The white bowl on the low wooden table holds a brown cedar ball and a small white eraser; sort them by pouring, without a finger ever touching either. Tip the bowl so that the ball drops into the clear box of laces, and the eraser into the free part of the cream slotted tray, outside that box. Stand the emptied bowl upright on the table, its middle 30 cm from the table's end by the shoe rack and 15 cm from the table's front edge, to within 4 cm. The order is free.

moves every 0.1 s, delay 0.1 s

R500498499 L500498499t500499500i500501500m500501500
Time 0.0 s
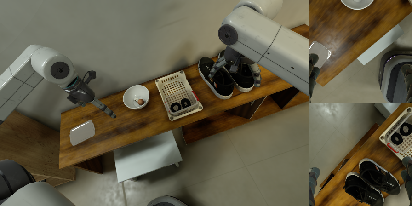C558 R546617341500600500412500547126t500425646i512574647m488574647e589569255 L420620325500600500588500453126t500575645i512426647m488426647e357569255

L500501502501498499500t500494500i500506500m500506500
L499505506501496496500t500488500i500512500m500512500
L497511511502492493500t500488500i500512500m500512500
L496517517503489490500t500490500i500511500m500511500
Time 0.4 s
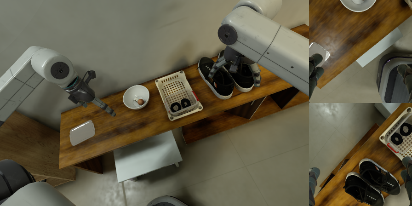C558 R545617341500600500412500547126t500425646i512574647m488574647e588569255 L420621327504600501590497456115t500567646i512435647m488435647e357569254

R501499498 L496522521503486488500t500493500i500511500m500511500
L496523523503485486500t500495500i500511500m500511500
L495523523502485486500t500495500i500511500m500511500
R500498499 L495523523502486486500t500494500i500511500m500511500
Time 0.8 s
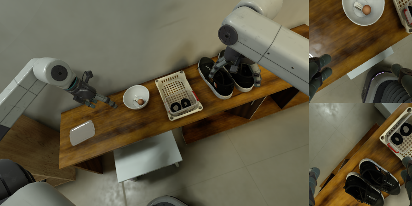C558 R546618341500600500412500547126t500425646i512574647m488574647e589569255 L419631336520598507595482475093t500558646i512448647m488448647e359575251

L496523523501486486500t500493500i500511500m500511500
L496524523501486485500t500492500i500511500m500511500
L496523523500486485500t500491500i500512500m500512500
L496523522499486485500t500491500i500512500m500512500
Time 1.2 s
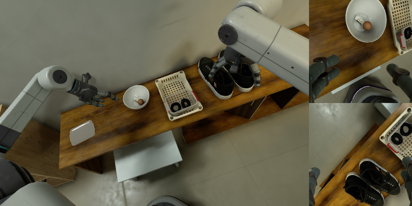C558 R546617341500600500412500547126t500425646i512574647m488574647e589569255 L417641346538592513592463493073t500550646i512460647m488460647e363583250

L496523523498486485500t500491500i500512500m500512500
L496524523498487485500t500491500i500511500m500511500
L496523523498488484500t500489500i500506500m500506500
L496523522497488484500t500488500i500505500m500505500
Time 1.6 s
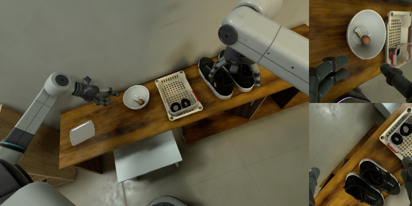C558 R546617341500600500412500547126t500425646i512574647m488574647e589569255 L416651356554582518582444511049t500539646i512473647m488473647e368591252

L496520520497489487500t500488500
L497514514498492491500t500497499i500505499m500505499
L499507508499496494500t500490496i500510497m500510497
Lt500497499i500501499m500501499
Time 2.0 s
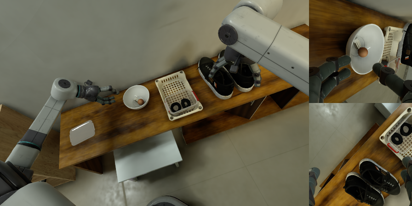C558 R546617341500600500412500547126t500425646i512574647m488574647e589569255 L414659364565573523568431524033t500528646i512478647m488478647e375599257

Lt500490498i500504499m500504499
Lt500501502i500495502m500495502
Lt500501501i500496501m500496501
L500498499
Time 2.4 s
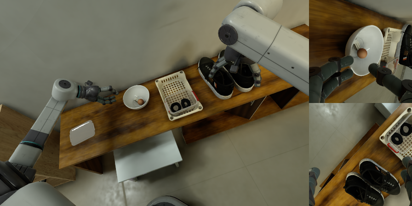C558 R546617341500600500412500547126t500425646i512574647m488574647e589569255 L414660364566572523568430524025t500522645i512480646m488480646e376600258

hold
L500496498
hold
hold
hold
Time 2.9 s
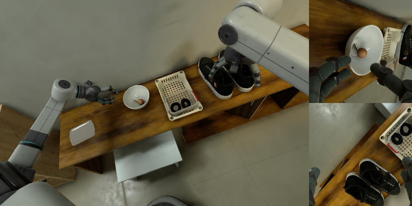C558 R546617341500600500412500547126t500425646i512574647m488574647e589569255 L414659364566572523568430524030t500524645i512477646m488477646e376600257

L504504499
L508511499e509509504
L512521499e513512505
L513528499e515513507
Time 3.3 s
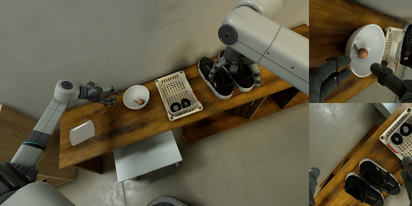C558 R546617341500600500412500547126t500425646i512574647m488574647e589569255 L416662364566572523568430524030t500524645i512477646m488477646e377601258

L512528501e515511508
L510526501e515510509
L509522502e514509509
L507518502t500498500i500502500m500502500
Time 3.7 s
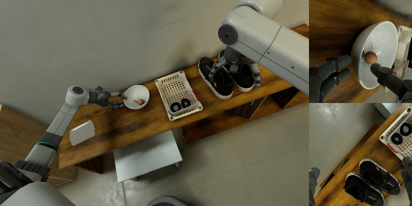C558 R546617341500600500412500547126t500425646i512574647m488574647e589569255 L421675365566572523567430524030t500524645i512477646m488477646e383606260

L505512501t500496500i500504500m500504500
L503507500
Lt500496500i500504500m500504500
Lt500496500i500504500m500504500
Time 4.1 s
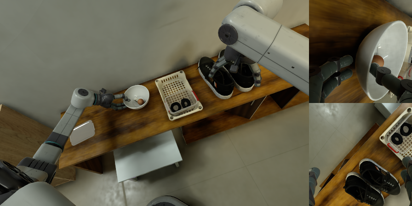C558 R547620341500600500412500547126t500425646i512574647m488574647e590572255 L425683366566572523568430524023t500521645i512480646m488480646e388611262

L500498499t500495499i500504499m500504499
Lt500499500i500501500m500501500
Lt500496500i500504500m500504500
Lt500497501
hold
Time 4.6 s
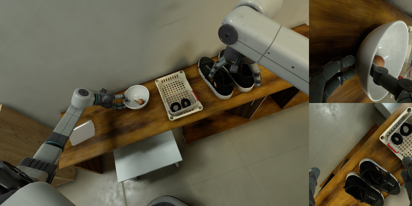C558 R548621341500600500412500547126t500425646i512574647m488574647e591572255 L425683366566572523568430524014t500516645i512484646m488484646e388611262

Lt500496500i500504500m500504500
Lt500495500i500504500m500504500
Lt500495500i500504500m500504500
Lt500496500i500499500m500499500
Lt500495500i500499500m500499500
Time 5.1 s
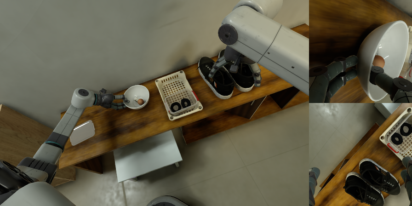C558 R547621341500600500412500547126t500425646i512574647m488574647e591572255 L425683366566572523568430524005t500510645i512489647m488488647e388611262

Lt500496498i500504499m500504499
Lt500488493i500512495m500512495
Lt500481488i500519492m500519492
Lt500479487i500518491m500518491
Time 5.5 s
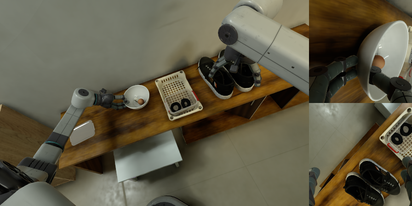C558 R547621341500600500412500547126t500425646i512574647m488574647e591572255 L425683366566572523568430524001t500507645i512489646m488489646e388611262

Lt500480488i500517492m500517492
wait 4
L500496499
hold
hold
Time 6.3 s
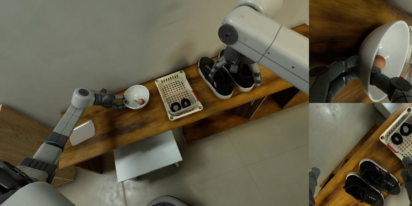C558 R548620341500600500412500547126t500425646i512574647m488574647e591572255 L425683366565572523568431524000t500506644i512491646m488491646e388611262

hold
L500494499
L500489499
L501482500501500500500
L504476500502501501500
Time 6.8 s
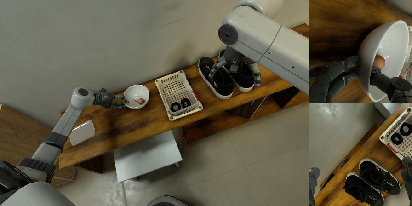C558 R548620341500600500412500547126t500425646i512574647m488574647e591572255 L425682365565572523568431524000t500506644i512491646m488491646e387611262

L507468501503503502500
L510463502503505502500
L515462503505507504500e493491506
L520464504507509505500
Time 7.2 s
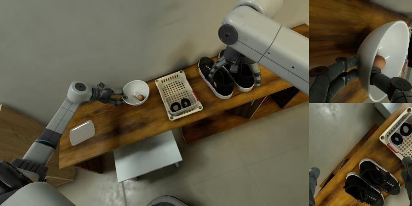C558 R548620341500600500412500547126t500425646i512574647m488574647e591572255 L427671366563574523571433520000t500506644i512491646m488491646e383607261

L524470505508511507500
L527474506509512508500
L529479507510513507500
L530481507511514507500
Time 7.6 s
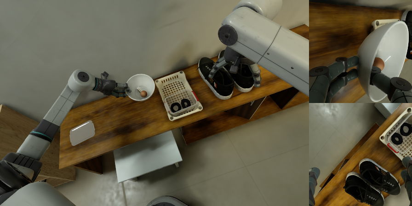C558 R546618341500600500412500547126t500425646i512574647m488574647e589569255 L435657369559578522580440502000t500506644i512491646m488491646e378600264

L530484506512514507500
L531485507513513507500
L531488506513513506500
L531490506513513506500e512504517
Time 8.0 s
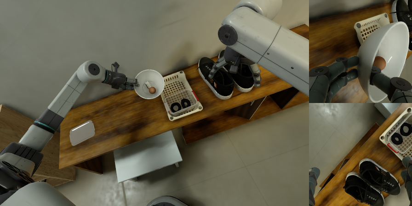C558 R546618341500600500412500547126t500425646i512574647m488574647e589569255 L447651372554581524584451477000t500506644i512491646m488491646e379598271

L532491506513514505500e514505516
L532491507513514505500e514505516
L530491507513513504500e514505514
L531493506514513503500
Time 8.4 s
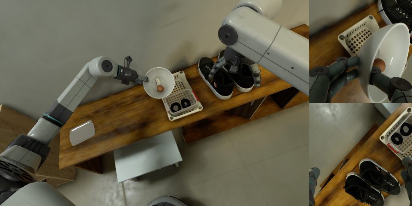C558 R548621341500600500412500547126t500425646i512574647m488574647e590572255 L462652376552581528581465453000t500506644i512492645m488491646e384602277

L531493506514513502500
L530493506514513502500
L529493506513513501500
L528494506513512500500
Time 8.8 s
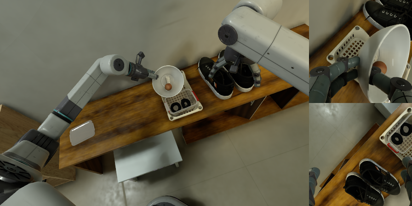C558 R547621341500600500412500547126t500425646i512574647m488574647e590572255 L474650379554577534572479433000t500506644i512492645m488491646e389604281

L526495506512511500500
L524495504511510499500i500513494m500517492
L522495504510509499500
L519496504508508499500
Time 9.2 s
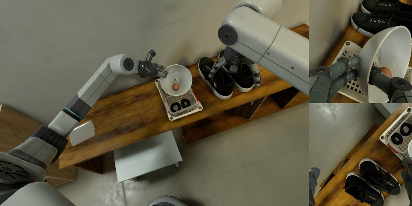C558 R547621341500600500412500547126t500425646i512574647m488574647e590572255 L486649382559572537559493420000t500507644i512493645m488491646e395606284

L514496503506506499500
L509496501505504499500
L504497499
L502497499
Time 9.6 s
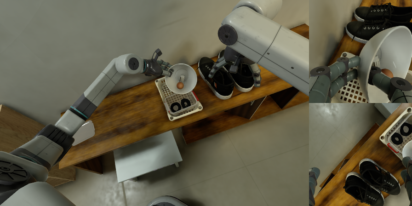C558 R547621341500600500412500547126t500425646i512574647m488574647e590572255 L492648384562568538552501415000t500507644i512493645m488491646e398607285

hold
hold
hold
hold
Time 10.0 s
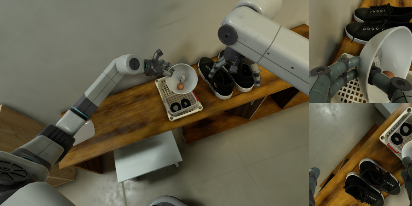C558 R547621341500600500412500547126t500425646i512574647m488574647e590572255 L492648384563568539551501414000t500507644i512493645m488491646e398608286

L500497498
L500498498
hold
hold
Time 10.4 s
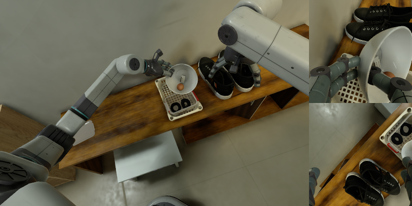C558 R547621341500600500412500547126t500425646i512574647m488574647e590572255 L492648384563568539551501414000t500507644i512493645m488491646e398608285

hold
L500497497501500499500
L499497495503500499500
L498497493506500498500e499506490
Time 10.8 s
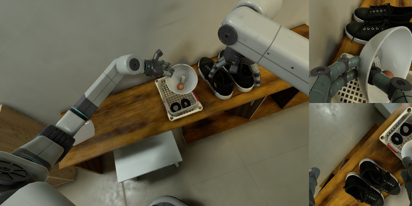C558 R547621341500600500412500547126t500425646i512574647m488574647e590572255 L492648383563567539551502414000t500507644i512493645m488491646e398608285

L498497493509500498500
L499498491510500497500
L498497491510499497500
L498497491510499497500
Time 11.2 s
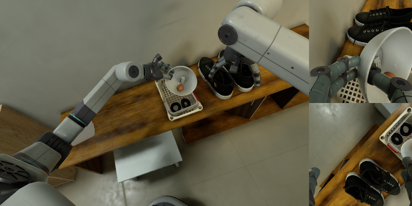C558 R547621341500600500412500547126t500425646i512574647m488574647e590572255 L492648381564561546551510415000t500506644i512493645m488491646e396610279

L499497492510500498500
L499498493508500498500
L499496493507499498500
L499497493506499498500
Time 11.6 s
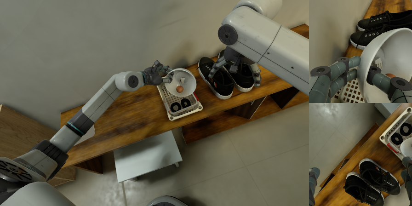C558 R547621341500600500412500547126t500425646i512574647m488574647e590572255 L491648378565553554552520417000t500506644i512493645m488490646e393611274

L499496494505499498500
L500497496504500499500
L500497497
L500497497501500499500
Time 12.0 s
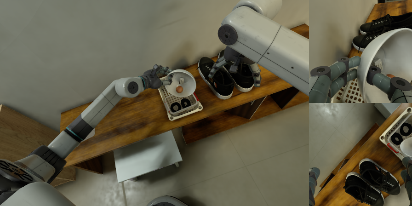C558 R547621341500600500412500547126t500425646i512574647m488574647e590572255 L491648377566548559554525419000t500506644i512493645m488491646e392612270

hold
L501497498501500499500
hold
L500498498
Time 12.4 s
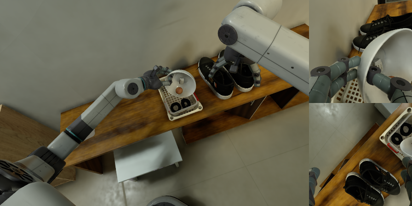C558 R547621341500600500412500547126t500425646i512574647m488574647e590572255 L491648376566546559554526420000t500506644i512493645m488490646e392612269

hold
Li500512494m500518491
hold
hold
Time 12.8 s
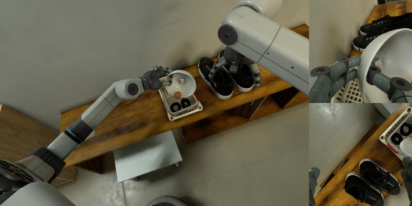C558 R547621341500600500412500547126t500425646i512574647m488574647e590572255 L491648376566546559554526420000t500506644i512493645m488491646e392612269

L500497499501499500500
L501497498
L501497497501499499500
L500496497502498499500
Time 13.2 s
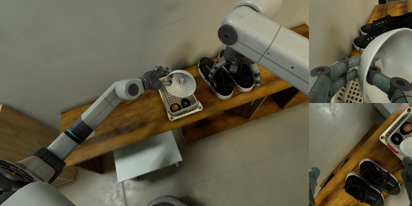C558 R547621341500600500412500547126t500425646i512574647m488574647e590572255 L491648376565546560554527420000t500506644i512493645m488491645e392612269

L500497497503498499500
L501497497503498500500
L501497497502498500500
L501496497502498499500
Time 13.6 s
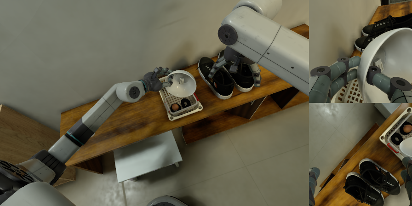C558 R547621341500600500412500547126t500425646i512574647m488574647e590572255 L491648376564544563556529423000t500506644i512493645m488491645e393613266

L500497497502498499500
L500497496502498499500
L501497497502498500500
hold
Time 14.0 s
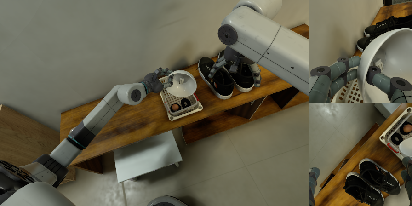C558 R547621341500600500412500547126t500425646i512574647m488574647e590572255 L491647375562542566558531425000t500506644i512493645m488491645e394615264

hold
hold
L500497501499500499500
L499497505496501500500
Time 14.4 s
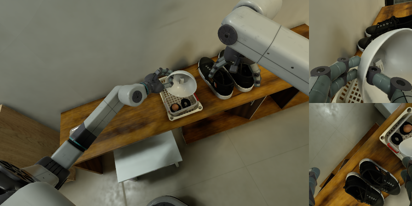C558 R547621341500600500412500547126t500425646i512574647m488574647e590572255 L491647375561542567559532426000t500506644i512493645m488491645e395616262

L499498511492501501500
L499498515489501501500
L497498519488501501500
L494498522489500501500e512496527
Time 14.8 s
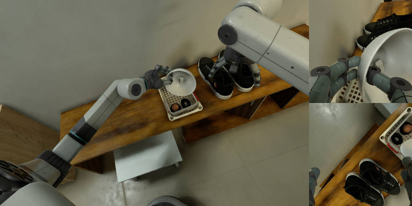C558 R547621341500600500412500547126t500425646i512574647m488574647e590572255 L491648379561549562558526423000t500506644i512493645m488491645e396615269

L491498525491496501500e514498523
L488498527494493501500e514500519
L485499530497491500500e514500517
L484501529499489500500e514501513
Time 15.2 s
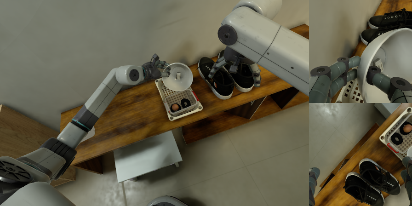C558 R547621341500600500412500547126t500425646i512574647m488574647e590572255 L487649389558558558561517422000t500506644i512493645m488491645e400613277

L484504524501489500500e513503507
L485506518504489500500
L489507510507491500500
L493504505509494500500
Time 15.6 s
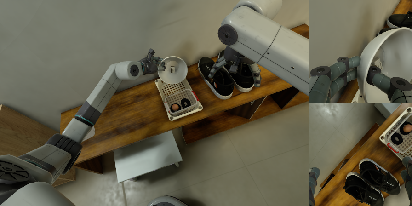C558 R547621341500600500412500547126t500425646i512574647m488574647e590572255 L480651400549557566572517432000t500506644i512493645m488490645e404614280

L496501499510496500500
L497500496511498500500
L500498495511498500500
L500498495510499501500
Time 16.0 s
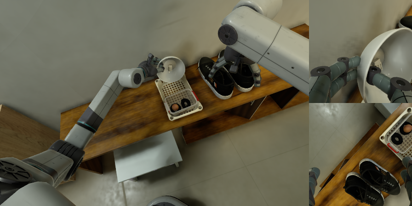C558 R547621341500600500412500547126t500425646i512574647m488574647e590572255 L478653401544548576576526440000t500506644i512493645m488491645e404617275

L501497495509499500500
L500497494508499500500
L500496494508499500500
L500496494508499500500
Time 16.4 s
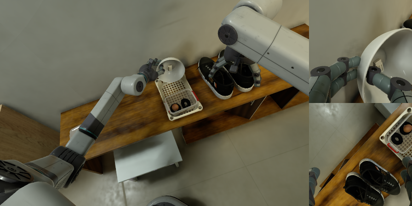C558 R547621341500600500412500547126t500425646i512574647m488574647e590572255 L478653400542538582576534445000t500506644i512493645m488491645e405619271

L500497494507499500500
L500496495507499500500
L500496494508499500500
L501497493509499500500
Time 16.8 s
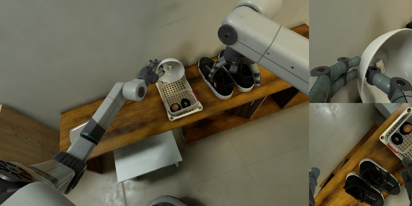C558 R547621341500600500412500547126t500425646i512574647m488574647e590572255 L477653398540530586577541450000t500506644i512493645m488491645e406620267

L501498491510498499500
L501498490511498499500
L501499488511499500500
L501498489511499500500t500481489m500519491e501501497
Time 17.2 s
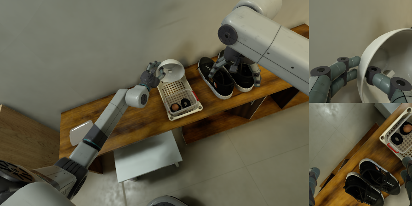C558 R547621341500600500412500547126t500425646i512574647m488574647e590572255 L477653396538518591578547458000t500506644i512493645m488491645e408622262

L501498489511498500500e501500499
L500499489512498500500e502501500
L501499489512498500500e501500501
L501498489512499499500e501500504
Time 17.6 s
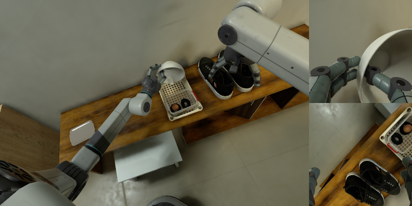C558 R547621341500600500412500547126t500425646i512574647m488574647e590572255 L478653392536504593578554467000t500506644i512493645m488491645e408623260

L501497490511499499500e502500504
L501498490510499500500e504501503
L501498492508499500500
L501498495505499499500
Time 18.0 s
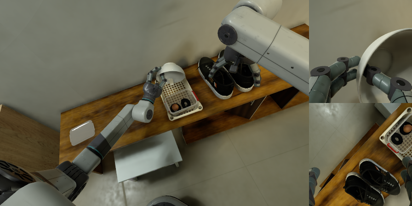C558 R547621341500600500412500547126t500425646i512574647m488574647e590572255 L478653387535490593578558477000t500506644i512493646m488491645e408623260

hold
hold
L500496499501500500500
hold
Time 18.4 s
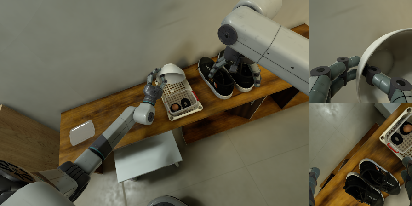C558 R547621341500600500412500547126t500425646i512574647m488574647e590572255 L478653386534486593579559480000t500506644i512493646m488491645e409623260

hold
L496494497498500499500t500482490i500514493
L490490495494500499500
L482484492489500499500
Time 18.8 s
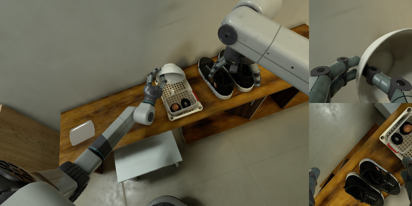C558 R547621341500600500412500547126t500425646i512574647m488574647e590572255 L478652386534487593578559480000t500506644i512493646m488491645e408623259

L476480489485501499500
L473479486483501499500
L471482486481501499500
L471487486481501498500
